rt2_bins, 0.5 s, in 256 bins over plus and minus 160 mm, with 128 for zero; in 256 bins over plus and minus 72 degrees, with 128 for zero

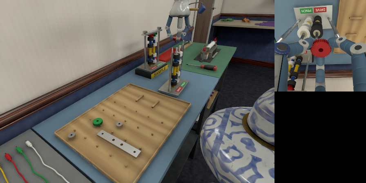R 458 -256 1051, -1 1 -100, 53 85 1, 30, tips 0 -22 146, 21 12 146, -20 12 146. Base. Camera 184 442 1220, 50 -69 -52, -82 -57 -4

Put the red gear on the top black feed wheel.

0 129 122 124 128 128 128 227 128 128 128 128 128 128 128 128 128 128 128 128
